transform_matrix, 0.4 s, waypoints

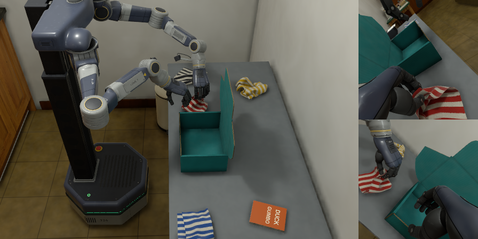R 453 -216 1002, 0 0 -100, 98 20 0, 35, tips 15 22 124, 21 71 125, 4 71 125, -13 72 122, -27 74 110. L 545 -44 892, 0 -2 -100, -11 99 -2, 0, tips 16 -43 122, 21 -57 125, 5 -58 124, -13 -54 122, -28 -55 109. Base. Camera 464 -1420 2044, 0 72 -69, 100 0 0
right matrix: -0.196 0.981 -0.002 0.453 0.981 0.196 0.003 -0.216 0.003 -0.002 -1.000 1.002; gripper: 0.035; thumb: 0.015 0.022 0.124; index: 0.021 0.071 0.125; middle: 0.004 0.071 0.125; ring: -0.013 0.072 0.122; little: -0.027 0.074 0.110
left matrix: -0.994 -0.107 -0.002 0.545 -0.107 0.994 -0.024 -0.044 0.004 -0.024 -1.000 0.892; gripper: 0.000; thumb: 0.016 -0.043 0.122; index: 0.021 -0.057 0.125; middle: 0.005 -0.058 0.124; ring: -0.013 -0.054 0.122; little: -0.028 -0.055 0.109
base: 0.000 0.000 0.000

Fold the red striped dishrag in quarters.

right middle: 0.004 0.072 0.125
left matrix: -0.997 -0.082 -0.004 0.545 -0.082 0.996 -0.031 -0.040 0.006 -0.030 -1.000 0.892; thumb: 0.017 -0.049 0.120; index: 0.020 -0.052 0.123; middle: 0.004 -0.056 0.123
